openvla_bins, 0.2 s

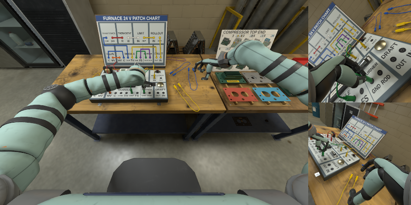R 231 -143 539, -35 64 69, -34 -77 55, 36, tips 12 6 95, 13 73 95, 5 36 63. L -66 -95 660, 0 59 81, 0 81 -59, 0, tips 14 -34 103, 20 -45 105, 5 -46 104. Base. Head 0 49. Camera 572, 0 -58 -81

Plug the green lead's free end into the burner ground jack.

128 128 128 128 128 128 114 128 128 128 128 128 128 128 128 128 128 128 128 128 128 128 0 131 107 117 126 138 123 127 138 122 128 128 128 128 128
